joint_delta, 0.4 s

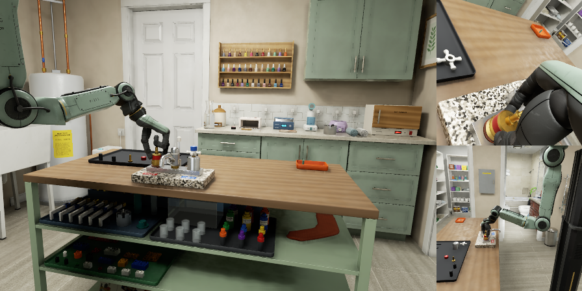R joints 10 -4 107 -19 -72 33, 532 -126 916, 1 1 -100, 74 -67 0, 15, tips 19 32 149, 21 80 150, 8 53 76, -13 51 68. Torso joints 796. Base. Camera -340 -804 1143, 89 42 -17, 43 -90 2

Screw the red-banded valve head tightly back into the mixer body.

R474509489448467590485t502510497i501489498m500501499r499501500 B500500500
